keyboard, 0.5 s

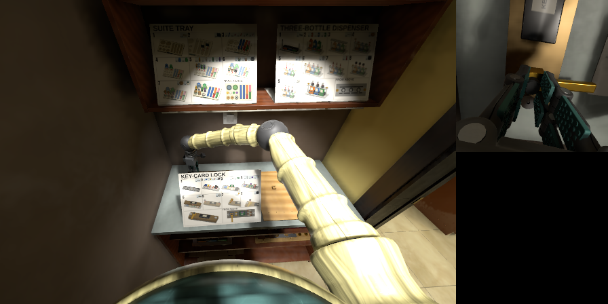R -221 747 677, 0 100 0, -9 0 -100, 18. Base. Camera 842, 0 65 76, 100 0 0

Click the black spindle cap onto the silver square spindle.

> a1 f3 x8
